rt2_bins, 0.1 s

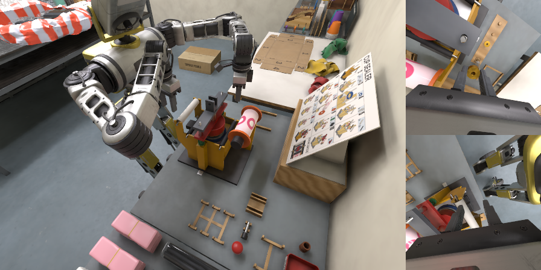R 230 -62 282, -1 0 -100, -98 21 1, 44. L 435 137 252, 0 0 -100, -27 96 0, 27. Base. Camera 624 -506 749, -33 58 -74, 89 45 -5

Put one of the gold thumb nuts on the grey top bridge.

0 128 128 128 128 128 128 153 127 116 143 128 128 126 207 128 128 128
